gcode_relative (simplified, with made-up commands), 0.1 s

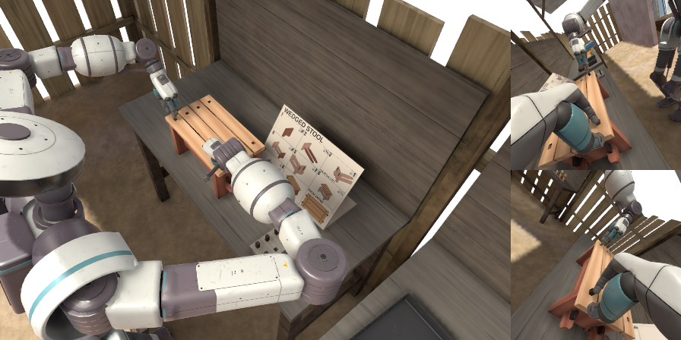R 559 132 231, 24 9 -97, 6 99 11, 12, tips 21 36 154, 23 80 155, 9 55 93. L 559 481 224, 0 -10 -99, -10 99 -10, 12, tips 22 -35 153, 23 -81 155, 9 -54 92. Base. Camera 123 -634 1323, 37 48 -79, 79 -62 0

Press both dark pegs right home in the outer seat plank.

T1 G91 G1 X0.2 Y0.4 Z-7.3 A-2.2 B0.2 C-0.2 S11.9
T2 G91 G1 X-0.4 Y0.2 Z-7.4 A1.6 B0.2 C0.0 S11.3
